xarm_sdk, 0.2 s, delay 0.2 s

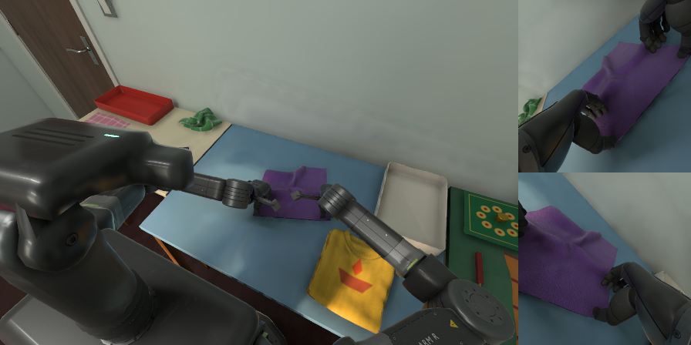R 531 -136 17, 2 1 -100, 97 24 2, 44, tips 15 17 125, 21 76 125, 4 76 125, -13 77 122, -28 79 109. L 456 53 17, 2 0 -100, -100 -5 -2, 44, tips 15 -17 124, 21 -76 126, 4 -76 125, -13 -77 122, -28 -78 109. Base. Camera 38 -190 725, 58 34 -74, 45 -89 -5
right.set_servo_cartesian([531.2, -135.5, 17.3, 178.8, -0.2, 103.8])
right.set_gripper_position(387)
right.move_thumb(14.7, 17.4, 124.8)
right.move_index(20.8, 76.3, 125.3)
right.move_middle(4.2, 76.1, 125.1)
right.move_ring(-12.5, 76.8, 121.8)
right.move_little(-27.6, 78.7, 109.0)
left.set_servo_cartesian([456.4, 52.9, 16.9, -178.8, 0.0, -87.2])
left.set_gripper_position(388)
left.move_thumb(14.7, -17.2, 124.5)
left.move_index(21.1, -76.0, 125.5)
left.move_middle(3.9, -76.2, 125.3)
left.move_ring(-12.6, -76.5, 121.6)
left.move_little(-28.0, -78.2, 109.1)
base.move(0.0, 0.0, 0.0)

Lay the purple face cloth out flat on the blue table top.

right.set_servo_cartesian([530.4, -135.5, 13.1, 178.8, -0.2, 103.8])
right.set_gripper_position(278)
right.move_thumb(14.7, 23.4, 124.8)
right.move_index(20.8, 68.8, 125.3)
right.move_middle(4.3, 69.2, 125.1)
right.move_ring(-12.5, 69.2, 121.8)
right.move_little(-27.7, 70.8, 109.0)
left.set_servo_cartesian([455.5, 52.9, 14.1, -178.9, 0.1, -87.2])
left.set_gripper_position(277)
left.move_thumb(15.5, -23.4, 124.5)
left.move_index(21.1, -67.7, 125.5)
left.move_middle(3.9, -68.9, 125.3)
left.move_ring(-12.6, -69.0, 121.7)
left.move_little(-27.3, -70.3, 109.1)
base.move(-0.1, -0.2, 0.0)
